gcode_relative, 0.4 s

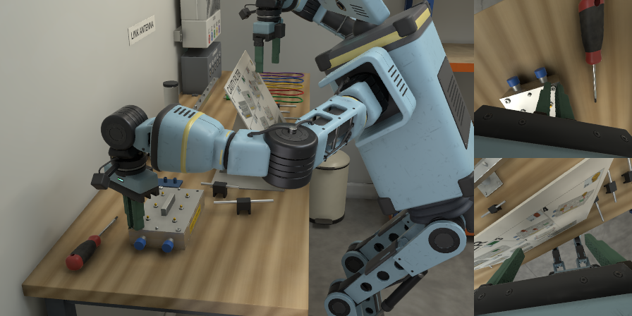R 379 51 1134, 0 0 -100, 0 -100 0, 110. L 418 659 934, 0 0 -100, 97 -25 0, 10. Base. Camera -149 1353 1468, 40 -82 -41, -90 -43 -1

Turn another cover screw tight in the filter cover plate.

T2 G91 G1 X-0.6 Y-1.0 Z3.0 A0.0 B0.0 C-2.5 S0.0
